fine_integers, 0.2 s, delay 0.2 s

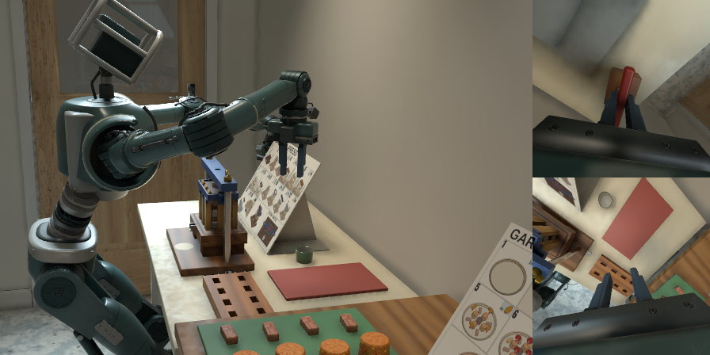R 441 -318 301, 0 -1 -100, 77 -64 1, 32. L 613 374 81, 0 0 -100, -46 89 0, 16. Base. Camera -41 -1652 658, 29 92 -26, 96 -29 3
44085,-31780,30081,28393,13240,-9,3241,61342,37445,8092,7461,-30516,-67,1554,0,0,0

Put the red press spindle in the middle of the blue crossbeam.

44085,-31786,30081,28394,13239,-9,3241,61431,37405,13607,7460,-30511,-64,814,-8,-13,1
